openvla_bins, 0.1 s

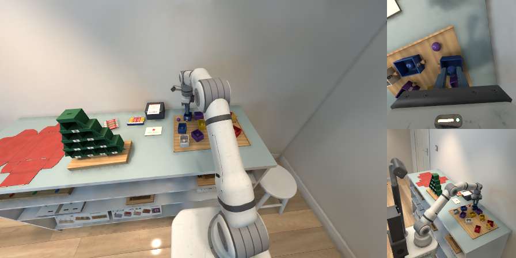R -39 -122 865, 0 72 69, 18 -68 71, 24. Base. Camera 584, 0 -72 -69

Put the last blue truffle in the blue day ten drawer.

128 130 130 128 128 128 52 128 128 128
